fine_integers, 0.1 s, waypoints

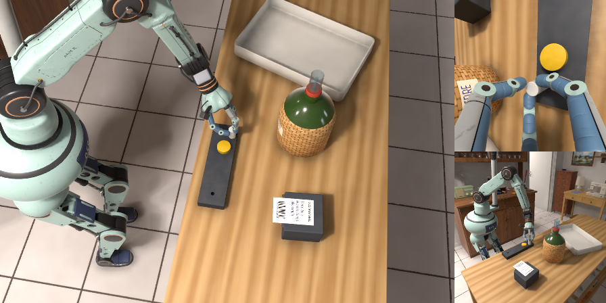R 519 13 74, 40 -47 -78, -50 61 -62, 19, tips 0 -15 145, 17 8 146, -17 8 146. Base. Camera 429 -792 1381, 5 49 -87, 100 -9 0
51908,1304,7401,-9385,26055,-9012,1852,0,-1489,14512,1688,768,14580,-1666,768,14601,0,0,0

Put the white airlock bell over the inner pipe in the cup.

51889,1300,7437,-9384,26055,-9012,1706,0,-1889,14712,1588,967,14680,-1566,968,14702,-39,0,0
